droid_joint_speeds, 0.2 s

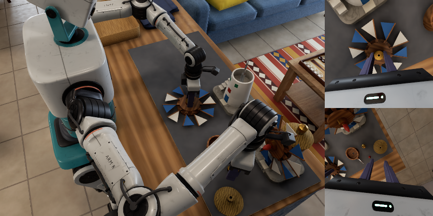R joints 140 82 -123 99 -81 105 57, 379 -481 1070, 0 0 -100, -64 -76 0, 38. L joints 92 -4 -107 70 98 -74 51, 463 -69 874, 0 0 -100, -36 -93 0, 34. Torso joints 381. Base. Camera 78 -693 1770, 23 56 -79, 92 -38 -1

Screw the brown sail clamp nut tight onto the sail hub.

[0.01, -0.01, 0.01, -0.02, 0.01, 0.02, 0.00, 0.70, 0.02, 0.01, 0.01, 0.01, 0.01, -0.01, -2.10, 1.00, -0.010, 0.000, 0.000, 0.00]
